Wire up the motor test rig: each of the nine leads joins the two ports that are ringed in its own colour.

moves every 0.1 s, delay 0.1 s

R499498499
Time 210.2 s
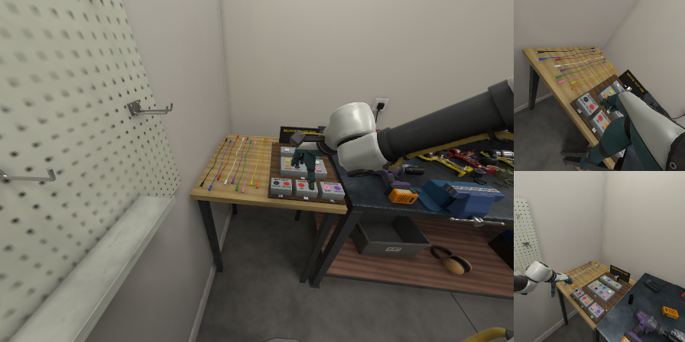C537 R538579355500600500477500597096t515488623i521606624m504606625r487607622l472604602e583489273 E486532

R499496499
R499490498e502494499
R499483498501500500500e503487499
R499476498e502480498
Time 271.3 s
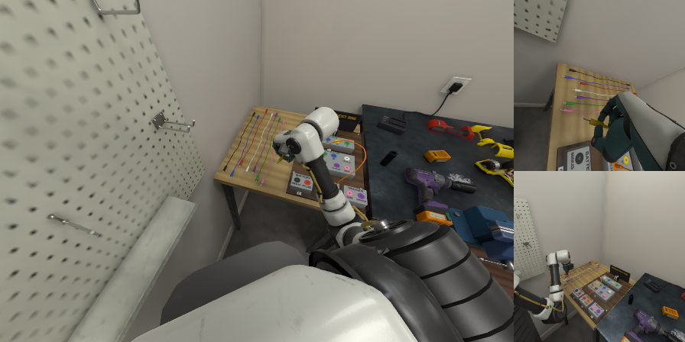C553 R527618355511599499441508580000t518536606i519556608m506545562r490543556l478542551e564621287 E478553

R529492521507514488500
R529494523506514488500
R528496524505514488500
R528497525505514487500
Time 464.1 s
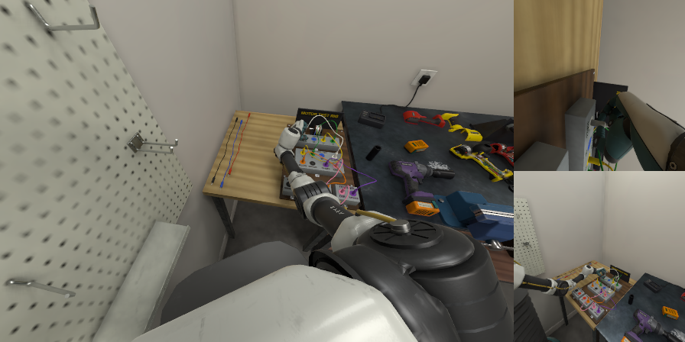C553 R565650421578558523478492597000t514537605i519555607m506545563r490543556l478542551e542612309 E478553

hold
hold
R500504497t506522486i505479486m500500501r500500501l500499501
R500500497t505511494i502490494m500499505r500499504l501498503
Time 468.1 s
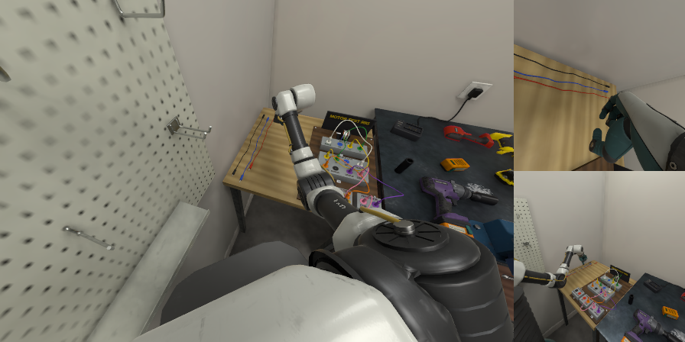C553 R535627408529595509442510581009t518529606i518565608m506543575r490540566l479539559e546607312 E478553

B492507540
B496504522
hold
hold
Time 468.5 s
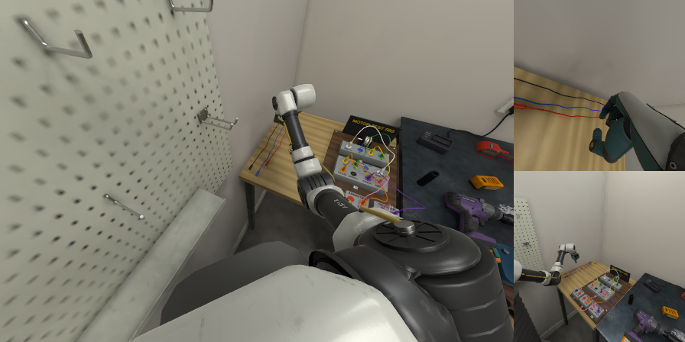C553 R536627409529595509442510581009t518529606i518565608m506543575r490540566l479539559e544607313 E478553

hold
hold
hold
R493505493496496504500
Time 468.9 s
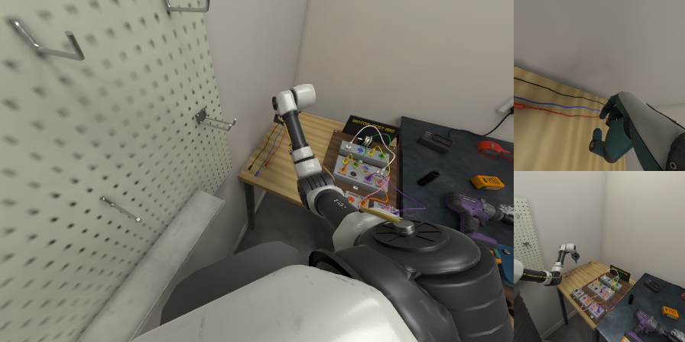C553 R535627408529595509442510581009t518529606i518565608m506543575r490540566l479539559e544607312 E478553

R487513489492493508500
R485518486490491510500
R484520485489490511500
R485522484489490512500
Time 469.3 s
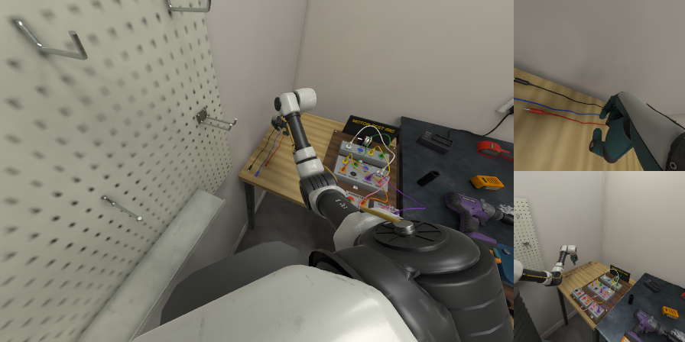C553 R529635403516599498431512572009t518529606i518565608m506543575r490540566l479539559e546607312 E478553

R485523483489490512500
R485523481489491512500
R485524480489491512500
R486526479490491512500
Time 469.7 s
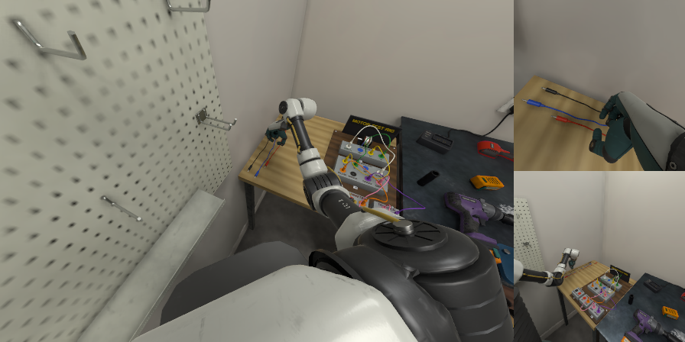C553 R523644396501599485422510561009t518529606i518565608m506543575r490540566l479539559e548607312 E478553

R487526479490491512500
R488525479490491511500
R489522481492492511500
R492520485494494508500
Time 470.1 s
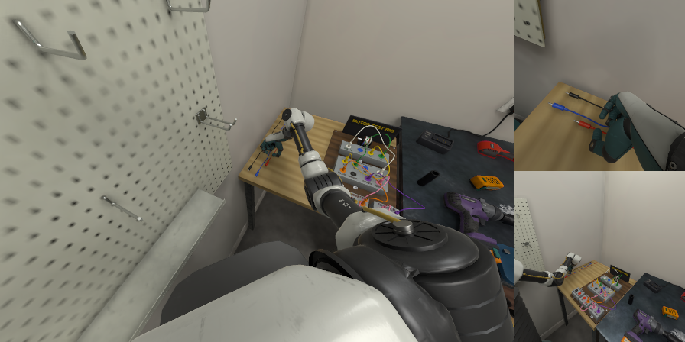C553 R516657386486594469412503548009t518529606i518565608m506543575r490540566l479539559e549607313 E478553

R495516489496497505500
R497509494
R499504496500500501500
R499500498
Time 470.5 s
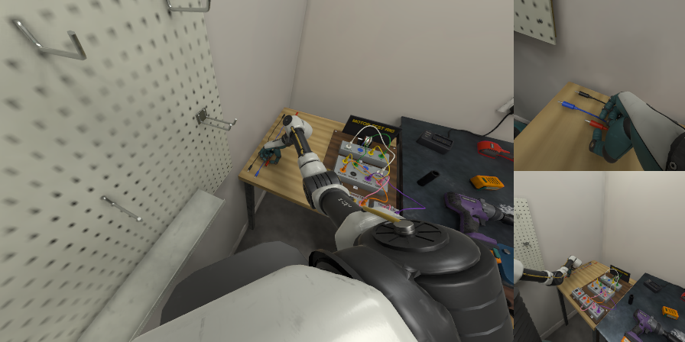C553 R515662384483592465411501545009t518529606i518565608m506543575r490540566l479539559e548606313 E478553

hold
R499498499500500500500
hold
hold
hold
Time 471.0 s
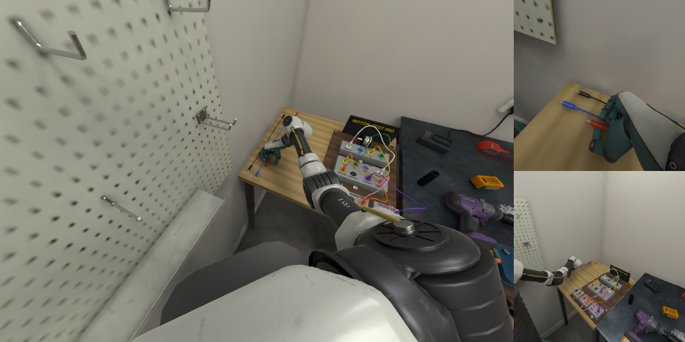C553 R515662384483592465411500545009t518529606i518565608m506543575r490540566l479539559e548606313 E478553

R500503500
R500508501
R499508500
R499506499
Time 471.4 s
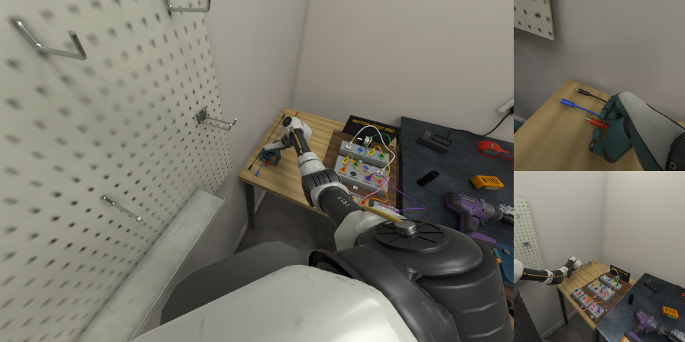C553 R515665384482592465411500545009t518529606i518565608m506543575r490540566l479539559e547605314 E478553

hold
R500501498
hold
hold
Rt500505500i500496501
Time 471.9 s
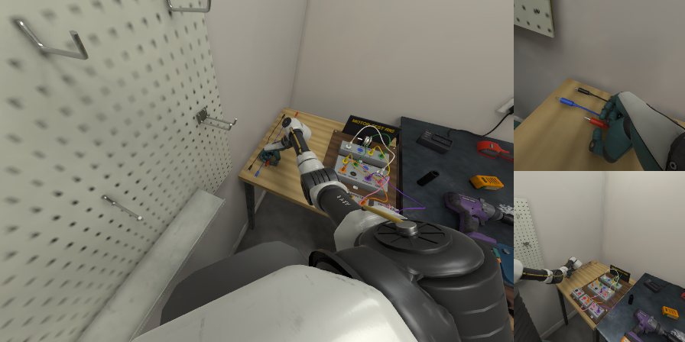C553 R515666385482592466411500545009t518529606i518564607m506543574r490540566l479539559e546604315 E478553

R500502498
Ri500496501
R502502497t500502500i500501501
hold
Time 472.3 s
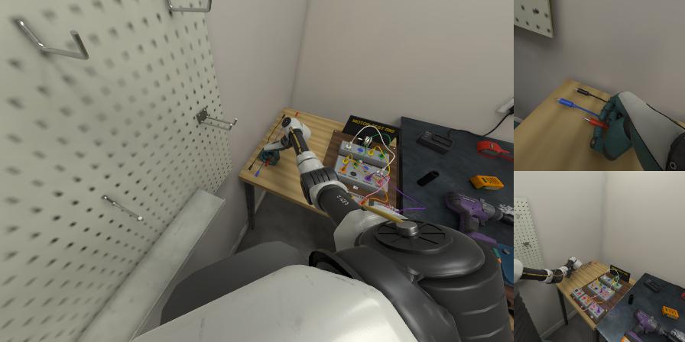C553 R514666385482592466411499545003t518534607i518561607m506543574r490540566l479539559e546604316 E478553

Rt500498500i500500501
Rt500500498i500496499m500500499r500500499
Rt500502500i499500501m500501500r501500500
Rt500504500
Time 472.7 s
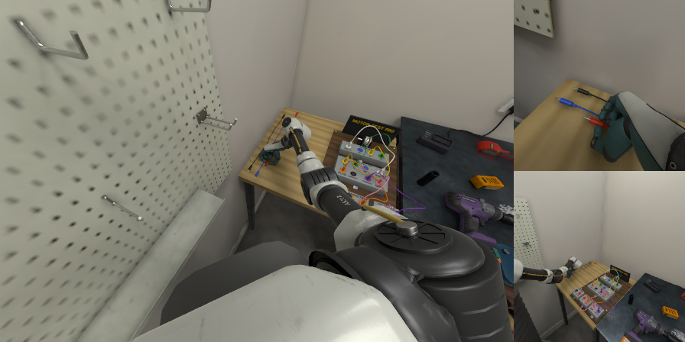C553 R515666385482592466411499545002t518535606i518561607m506543574r490540566l479539559e546604316 E478553

hold
Rr499500500
hold
R501500497t500499500
Rt500501498i500496499m500499499r500500499l500500499
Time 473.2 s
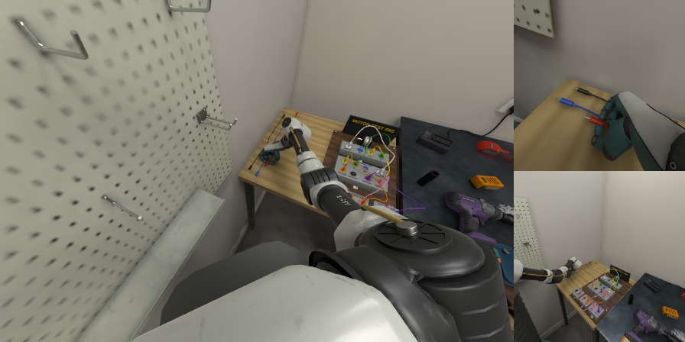C553 R515666385482592466411499545001t518537606i518562607m506544574r490540566l479539559e546604315 E478553

R501499497t501507495i502491496m500500497r500500497l500500497
Rt502512493i503487494l501500497
Ri502488494m500500497r500500497
Rm500500497r500500497l501501498
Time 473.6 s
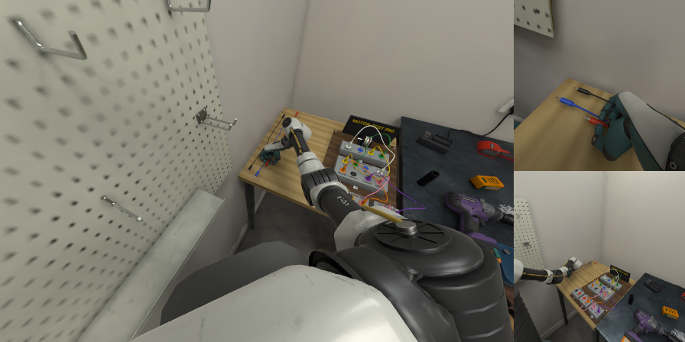C553 R515666384482592465411500545000t518538605i520560607m506544572r490540563l479539557e546605315 E478553

Rm500500497l501501498
Rt501512493m500500497r500500497l500500498
Rm500500497r500501497l500500498
hold
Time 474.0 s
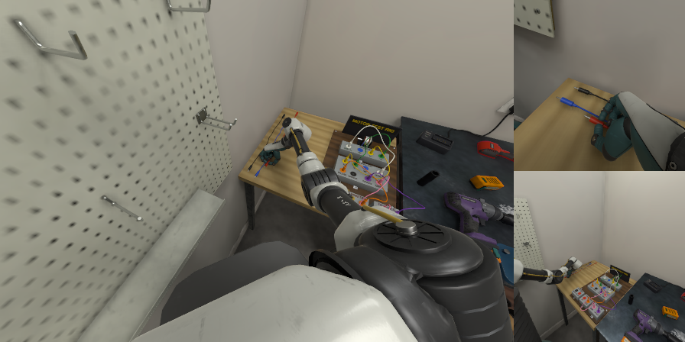C553 R515666384482592465411500545000t519538606i518560607m506544568r490540561l479540555e546605315 E478553

R500497498t501514492i503487493m500500497r500501498l500501498
R503489498500501498500t501515491i503486492m500500497r500501498l500501498
R507479498501503496500t501514492i502487493
R514474496503505492500t502513492m500501498l500501499
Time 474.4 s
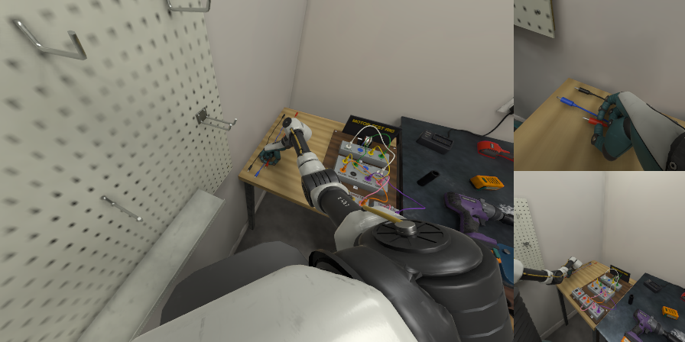C553 R516663384484592466411502546000t517538606i521559607m506544564r490541557l478541552e549607312 E478553

R520474493504508489500i499487492r500501499l500501499
R523475489504510487500t503515490i494487492
R524475487505510486500
R524475485506510485500t504515490i497485491r499501499
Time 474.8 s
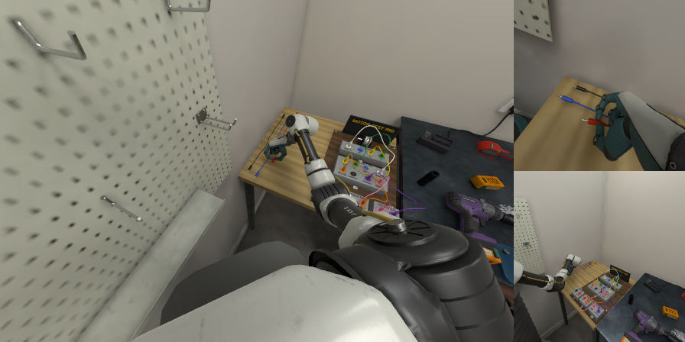C553 R524654382494596471417511555000t516539606i524559608m506545563r490542556l478542551e555612305 E478553

R524475484507511485500
R524476483507512486500
R525475482507512486500t504514491i502482487
R525475480507511486500
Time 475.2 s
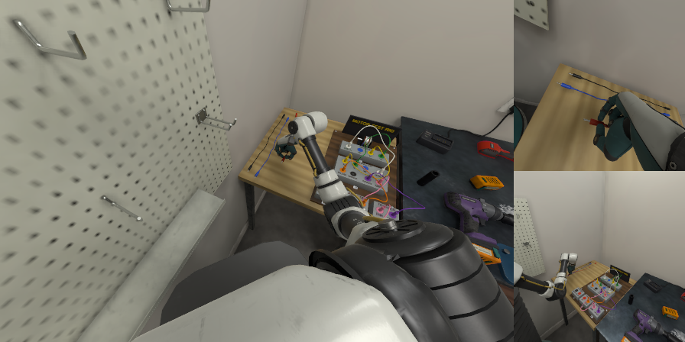C553 R535645376510598481431521569000t515539605i519560609m506545563r489543556l478542551e564616296 E478553

R525476479508511487500t504514492
R524477479508511487500
R525477478508512486500
R525478478508512487500
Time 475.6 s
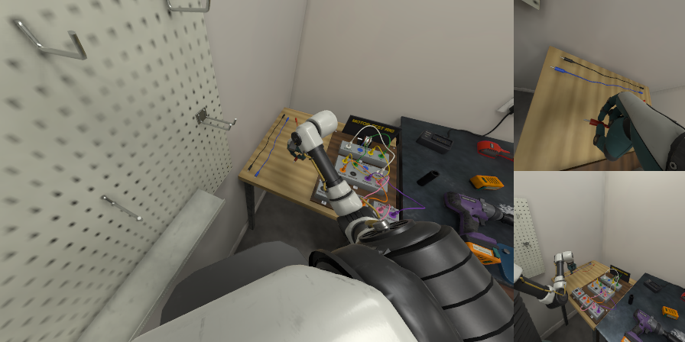C553 R546635368526596489448524582000t515539606i519560609m506545563r489543556l478542551e572617288 E478553

R526478478508512487500
R526479477508512487500t503515491
R526480477509512487500
R526482477509512487500t502516489
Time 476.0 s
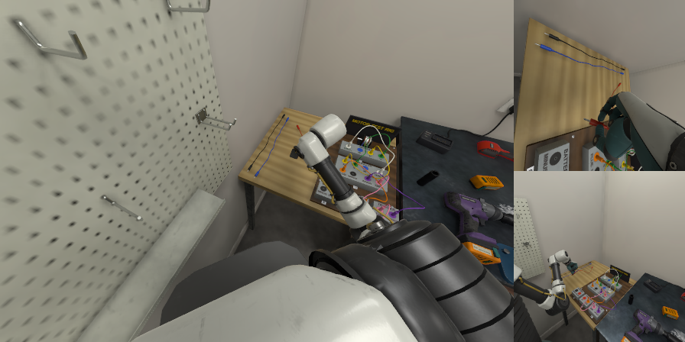C553 R559625358544590495471520594000t516537607i519558607m506545563r489543556l478542551e582616279 E478553

R526484477508512487500t502518488i502486491
R526486477507512487500t503515490i501491497
R527489476507513487500
R527493476507513487500t502501503i499499504m500499512r501497510l501497509
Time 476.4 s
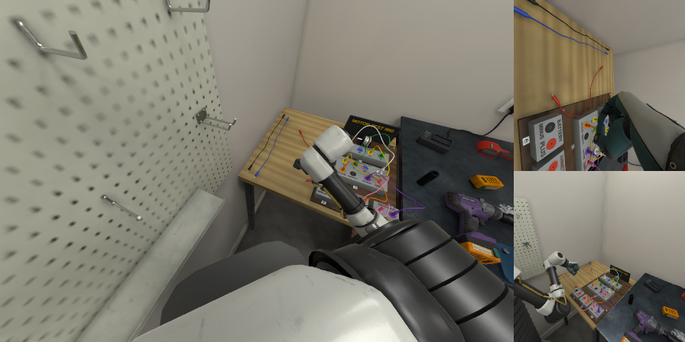C553 R570619350557582497488513598000t516543604i520552604m506545563r489543556l478542551e587615273 E478553

R527498477507513487500t502498501i499502502
R528506477506514486500t502506497i500495498m500499507r500499506l501499505
R522509482504511489500t503515490i502488492m500500497r500501498l500501498
R510505492t503517490i503486492m500500497r500500497l501500497
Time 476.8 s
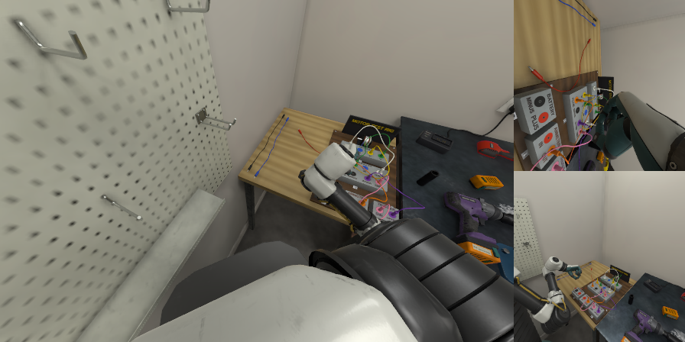C553 R583618340570571492509502600000t517542606i519553606m506544573r490540565l479539559e592613263 E478553

Rt503511494i502490495m500500497r500500497l501501498
R498499501t502505496i501495497m500500497r500500497l501501498
Rt501501499i500499500l500500498
Rt501501499i500500499m500500497r500501497l500500498
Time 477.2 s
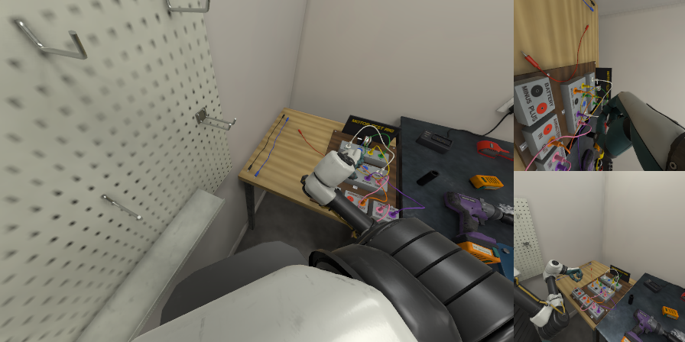C553 R586620337573568490513501599000t517542606i519552607m507544568r490540560l479540555e594612260 E478553

R496498502500499501500t501499500i500502501
R490497506499497504500t500490508i498511510m500500502r500500502l500500501
R484497510498495508500t499472516i496529517m500501504r500498503l501498503
R477499515497492512500t500467516i497532515m500500506r500499506l500499505
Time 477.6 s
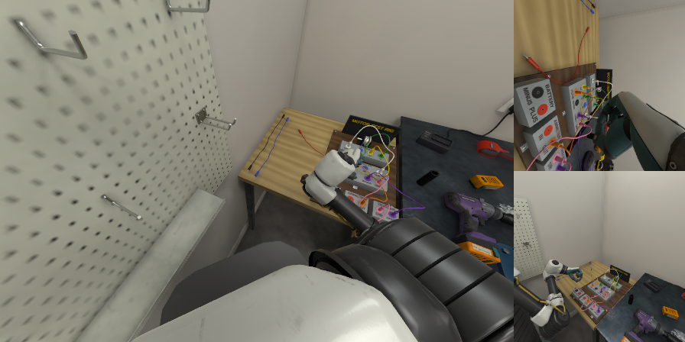C553 R585620339571569491511501599000t517539608i519556611m507543567r490541559l479540553e594611262 E478553

R472501518497490514500t500473509m500500506
R469502519497490515500t499484503i500512502r500501503l500500503
R468503519496490516500i500505500r500500502
R468503520496489516500t498497500
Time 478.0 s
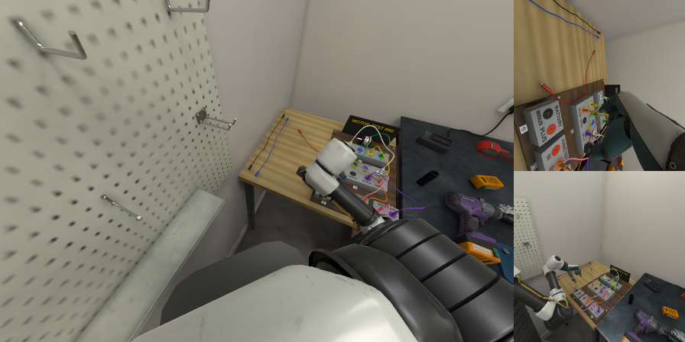C553 R573621346556583496496507600048t516504624i515590626m507544574r491540565l479539559e594610270 E478553

R468503520496489516500t499500500i499500500
R468505519496490516500i500499500
R470505519496490516500i500499500
R472506518496491516500
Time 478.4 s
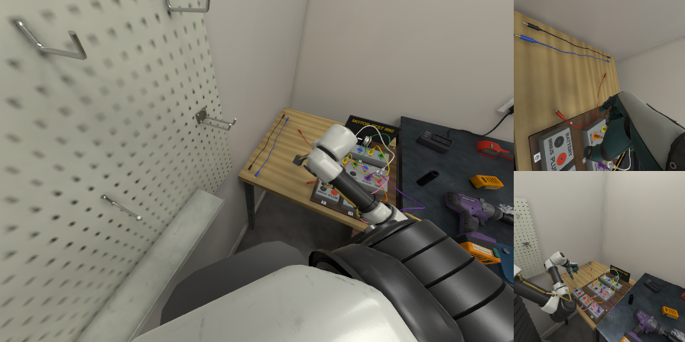C553 R561623354538592498481511598049t515503624i515591626m507544574r491540566l479539559e594608276 E478553

R478504514497493513500
R487502507499496507500
hold
R498499500
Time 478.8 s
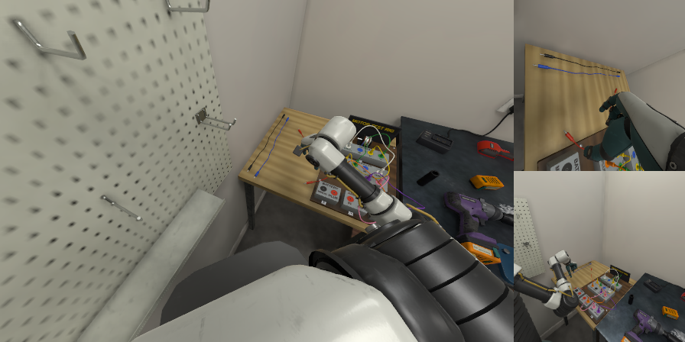C553 R552625359522597497469510594049t515503624i515590626m507544574r491540566l479539559e596605279 E478553

hold
hold
hold
R498500501
R497500502
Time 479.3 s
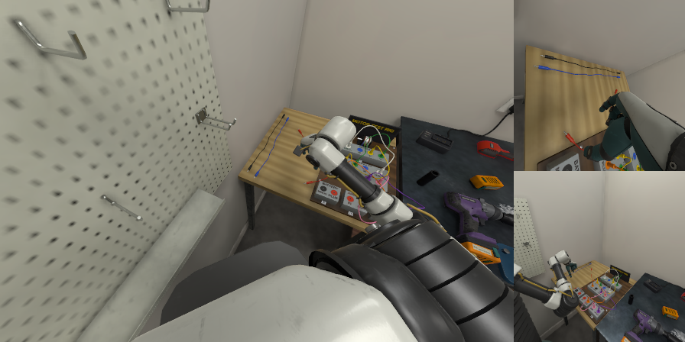C553 R552626359522598497469510594049t515503624i515590626m507544574r491540566l479539559e596605279 E478553

hold
hold
hold
B500500497
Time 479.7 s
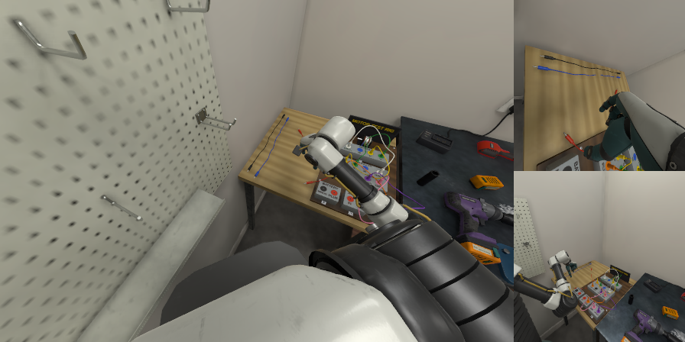C553 R552626360522598497469510594049t515503624i515590626m507544574r491540566l479539559e594606279 E478553

B500501484
B499502467
B499502454
R498498498500500500500 B499502454
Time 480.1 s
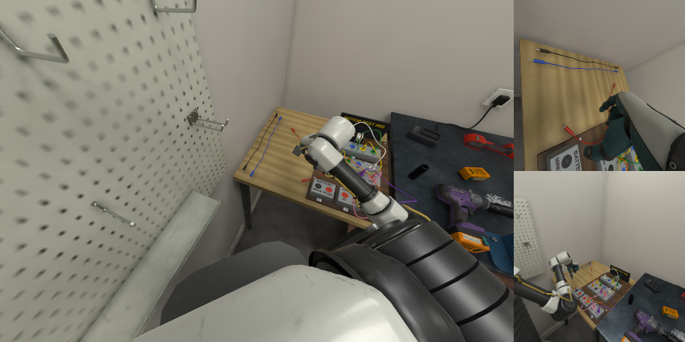C553 R552626359522597497469510594049t515503624i515590626m507544574r491540566l479539559e593606281 E478553

B500502465
hold
hold
hold
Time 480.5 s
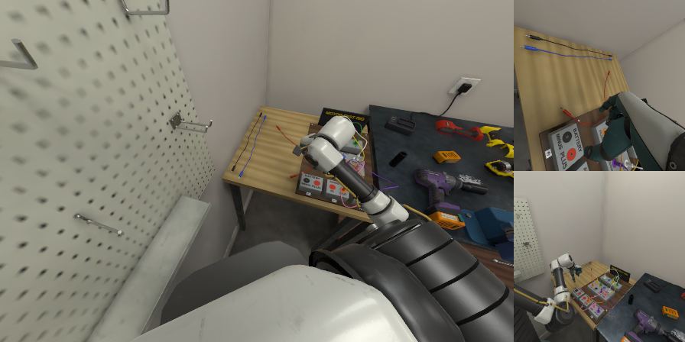C553 R552626360522598497469510594049t515503624i515590626m507544574r491540566l479539559e594606280 E478553

hold
hold
hold
R491504505498496505500
